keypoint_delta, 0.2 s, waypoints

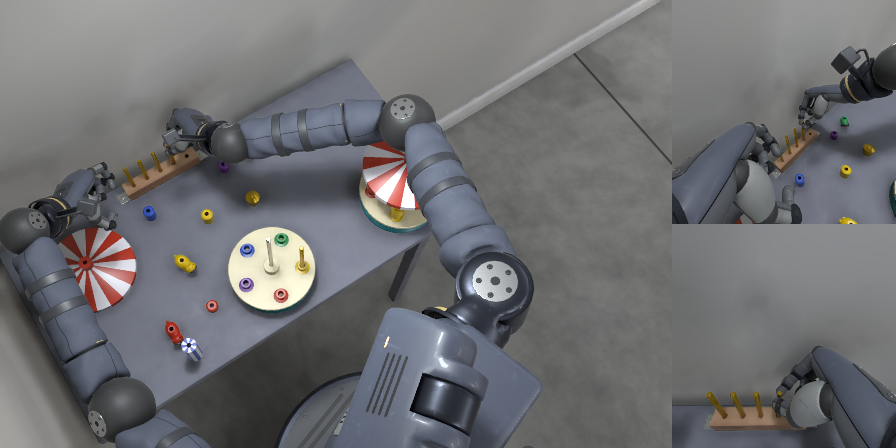R -277 1311 652, -53 84 -14, -26 0 97, 0, tips 15 38 124, 16 55 125, 7 44 69, -10 41 61, -21 40 55. L -345 1228 497, 45 89 6, 13 0 -99, 25, tips 16 -19 107, 17 -75 107, 6 -43 74, -10 -40 66, -21 -39 59. Base. Camera 2216, 4 94 35, 100 -4 0

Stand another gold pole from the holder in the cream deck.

R500492500t501513495i502488495m500500498r500501498l500500499 L500500500499500505501500496t500499500i500500500m500500499r500500500l500500500 B500500500
